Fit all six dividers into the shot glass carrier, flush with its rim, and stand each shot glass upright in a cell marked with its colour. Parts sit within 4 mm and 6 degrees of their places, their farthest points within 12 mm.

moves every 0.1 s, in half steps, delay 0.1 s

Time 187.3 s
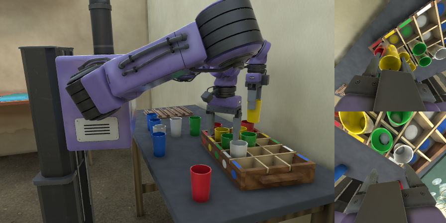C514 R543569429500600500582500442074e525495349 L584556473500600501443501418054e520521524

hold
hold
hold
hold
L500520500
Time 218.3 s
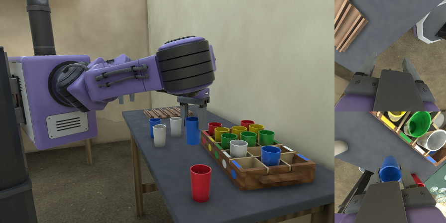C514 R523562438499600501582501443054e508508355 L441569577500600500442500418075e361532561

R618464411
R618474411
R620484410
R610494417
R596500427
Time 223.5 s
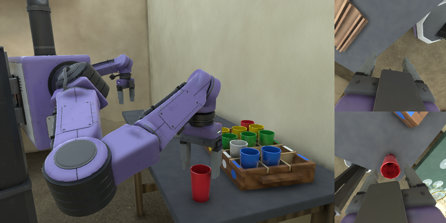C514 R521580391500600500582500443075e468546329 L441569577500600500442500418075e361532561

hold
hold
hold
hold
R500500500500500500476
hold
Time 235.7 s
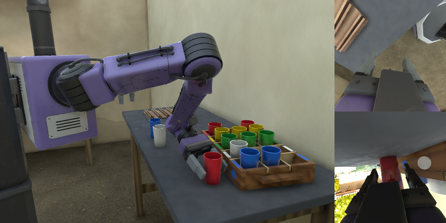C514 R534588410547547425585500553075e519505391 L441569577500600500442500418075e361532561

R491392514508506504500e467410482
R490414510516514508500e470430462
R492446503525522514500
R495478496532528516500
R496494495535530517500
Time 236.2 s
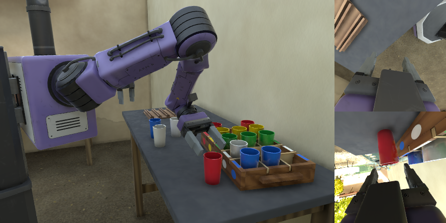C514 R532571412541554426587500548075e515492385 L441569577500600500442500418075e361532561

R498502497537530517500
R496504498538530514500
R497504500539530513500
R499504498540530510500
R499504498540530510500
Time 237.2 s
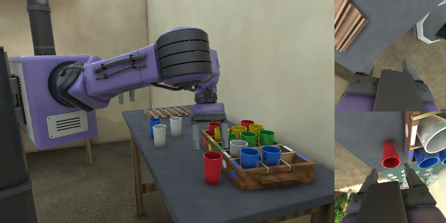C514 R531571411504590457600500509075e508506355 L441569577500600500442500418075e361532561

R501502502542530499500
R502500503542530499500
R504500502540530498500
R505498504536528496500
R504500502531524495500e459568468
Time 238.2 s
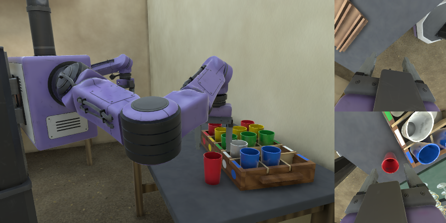C514 R532571412499600500597500478075e494531339 L441569577500600500442500418075e361532561

hold
R489500523500504500500
R477500549500508500500
R461500586500514500500
R448500612500520500500
R439500629500522500500
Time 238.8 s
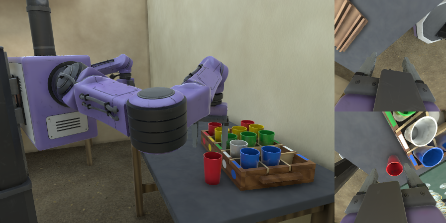C514 R530571418499600500597501474075e498526341 L441569576500600500442500418075e361532561

R433500636500524500500
R429500636502524499500
R424500637503526500500
R422500637503526500500
R419500636503526500500e522422652
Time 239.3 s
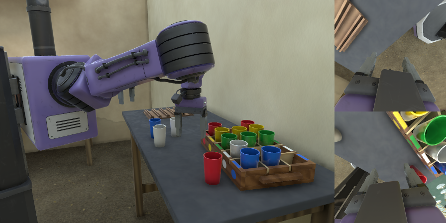C514 R517571443500600499591499459075e510499362 L441569577500600500442500418075e361532561

R415500634503524500500e511438653
R412500634503522500500e502452652
R411500632504518502500e491462650
R412500627e482472645
R421500612e478482625
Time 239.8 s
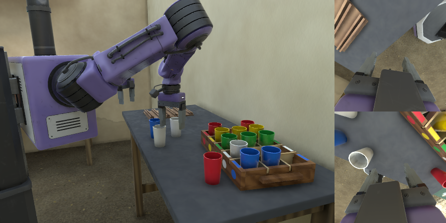C514 R502571469500600499583499445075e512486393 L441569577500600500442500418075e361532561

R435500590501502502500e479492600
R457498559
hold
hold
hold
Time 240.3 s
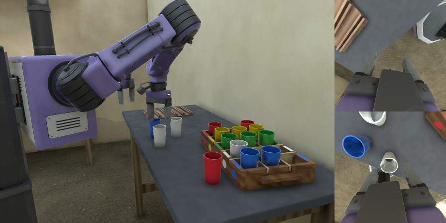C514 R490572486500600499582500443075e509483411 L441569577500600500442500418075e361532561

hold
hold
R501524502
R501546502502500499500
R500566500
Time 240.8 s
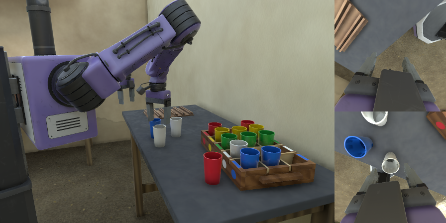C514 R490573486500600500582500443075e509484412 L441569577500600500442500418075e361532561

R500570500e511530522
R499552498
R499530498
hold
hold
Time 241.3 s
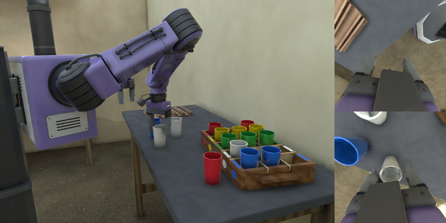C514 R490583487500600500582500443075e510488415 L441569577500600500442500418075e361532561

hold
hold
R500500500500500500476
hold
hold
hold
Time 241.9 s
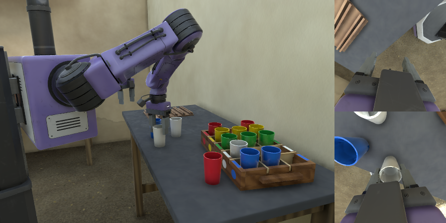C514 R490583486500600500582500443054e510488415 L441569577500600500442500418075e361532561

R503486498
R509464496
R529440482
R557428463e508482427
R585424443e513490403
R605432430e514500393
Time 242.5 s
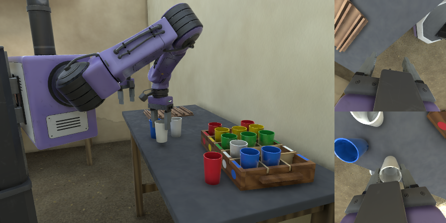C514 R493576484500600500582500443054e510485410 L441569577500600500442500418075e361532561

R615438423e510506391
R618442421e506510396
R620442420e502514404
R620444420e499516414
R621448419e496518424
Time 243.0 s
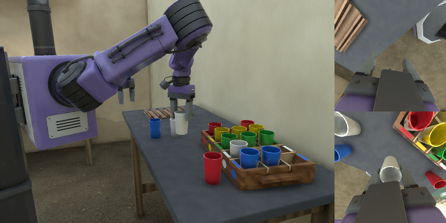C514 R515564470500600501582501443054e512486389 L441569577500600500442500418075e361532561

R624454419e496520434
R626466418e497526442
R629478415e500528453
R629490413e503532460
R629498413e505532469
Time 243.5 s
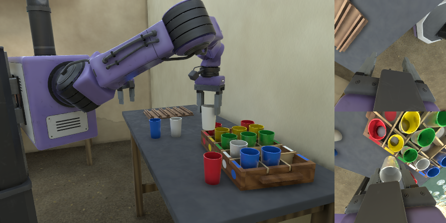C514 R539555455499600501582501443054e512491375 L441569577500600500442500418075e361532561

R629502413e506528481
R629504413e508526491
R620504420e510524500
R604504432
R575502450
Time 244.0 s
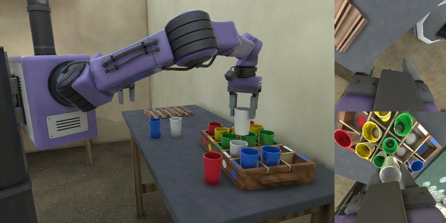C514 R564555438499600501582501443054e513496371 L441569577500600500442500418075e361532561

R545500470
hold
hold
hold
R502500499
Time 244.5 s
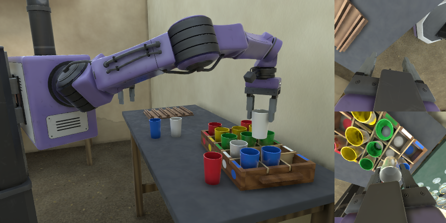C514 R573556432500600500582500443054e514498372 L441569577500600500442500418075e361532561

hold
R500510500
R500528500
R500556500
R500584500
R500602500
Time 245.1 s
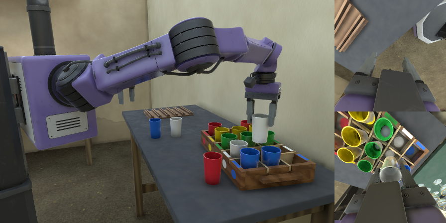C514 R574561432500600500582500443054e514499372 L441569577500600500442500418075e361532561

R499606498
R499592498e510532503
R499568498e507524502
R498542501e505516504
R500522500e504510502
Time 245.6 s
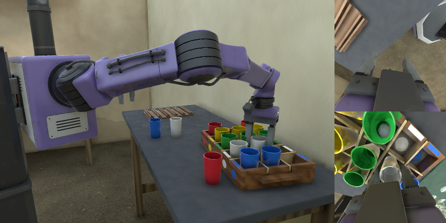C514 R574579432500600500582500443054e516505373 L441569577500600500442500418075e361532561

hold
hold
hold
hold
R500502500498500501520
hold
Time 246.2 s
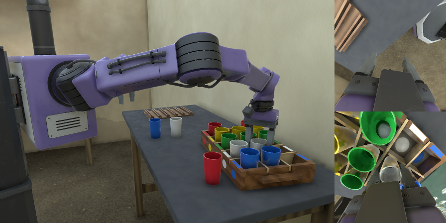C514 R574581432500600500582500443054e517506373 L441569577500600500442500418075e361532561

hold
hold
R497496500
R497478500
R499456498
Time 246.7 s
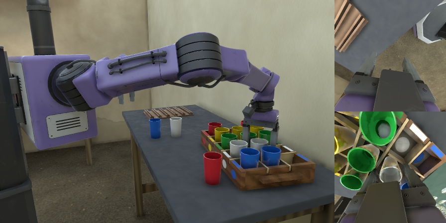C514 R574581432499600500582500443074e517506374 L441569577500600500442500418075e361532561

R497422500
R489400495500504500500
R465404483500512500500
R436428467500520500500e468492429
R409468453500528500500e460518405
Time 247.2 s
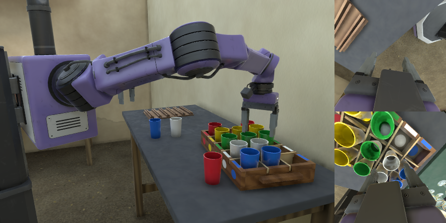C514 R571565430500600500580500440074e514501371 L441569577500600500442500418075e361532561

R391500446500532500500e455544394
R384522444500536500500e451572392
R380532444498536501500
R379536447500532503500
R383536449500526503500
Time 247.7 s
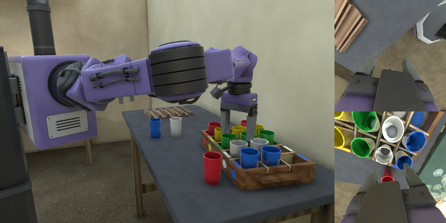C514 R550566420501600500565500424074e506510351 L441569577500600500442500418075e361532561

R400532455
R420526465500510500500
R449518478
R473512487
hold
